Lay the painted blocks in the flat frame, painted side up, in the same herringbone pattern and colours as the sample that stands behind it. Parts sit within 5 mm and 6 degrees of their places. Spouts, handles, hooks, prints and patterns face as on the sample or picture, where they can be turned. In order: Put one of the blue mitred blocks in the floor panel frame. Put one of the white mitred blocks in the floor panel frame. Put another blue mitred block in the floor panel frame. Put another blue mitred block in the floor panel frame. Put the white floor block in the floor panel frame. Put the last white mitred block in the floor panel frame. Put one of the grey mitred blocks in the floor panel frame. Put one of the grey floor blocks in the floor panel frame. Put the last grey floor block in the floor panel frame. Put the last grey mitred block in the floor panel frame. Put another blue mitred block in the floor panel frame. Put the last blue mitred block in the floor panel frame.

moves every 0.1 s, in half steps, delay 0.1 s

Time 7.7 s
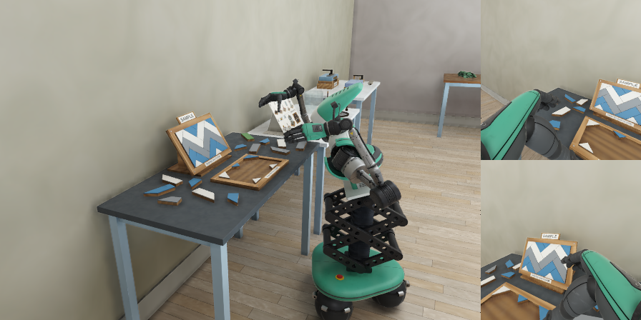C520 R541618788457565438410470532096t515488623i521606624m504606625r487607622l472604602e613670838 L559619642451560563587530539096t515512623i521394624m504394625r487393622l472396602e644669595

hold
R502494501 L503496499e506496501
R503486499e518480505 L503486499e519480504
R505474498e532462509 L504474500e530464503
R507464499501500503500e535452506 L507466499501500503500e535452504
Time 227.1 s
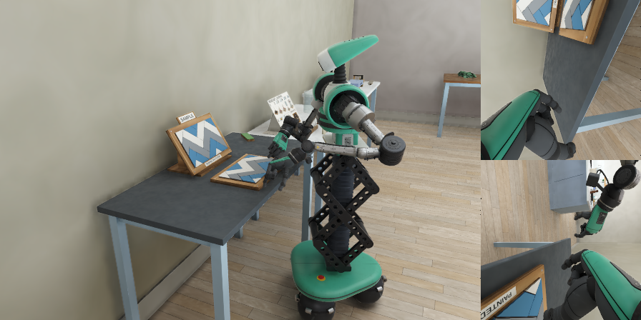C520 R536658682435576502496500400054t515499624i515593625m507543574r490540565l479539559e588656776 L530664611465577446584500445039t515490624i515416626m506456574r490459566l479461560e647624602

R510488494500512500500
R504496498
hold
hold
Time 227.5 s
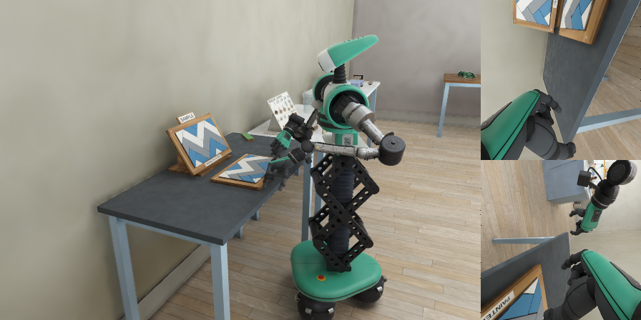C520 R538656681436576506491500400054t515499624i515593625m507543574r490540566l479539559e589657774 L530664611465577446584500445039t515490624i515416626m506456574r490459566l479461560e647624602

hold
hold
hold
hold
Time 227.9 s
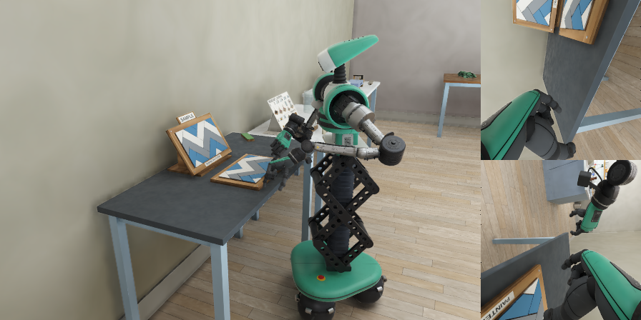C520 R538656681435576506491500400054t515499624i515593625m507543574r490540566l479539559e589657774 L530664611465577446584500445039t515490624i515416626m506456574r490459566l479461560e647624602

hold
hold
hold
hold
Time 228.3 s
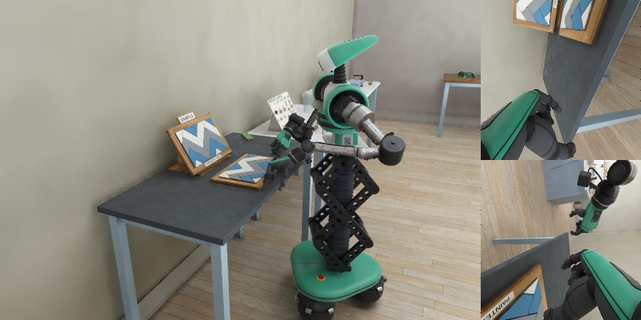C520 R538656681435576506491500400054t515499624i515593625m507543574r490540566l479539559e589657774 L530664611465577446584500445039t515490624i515416626m506456574r490459566l479461560e647624602

done
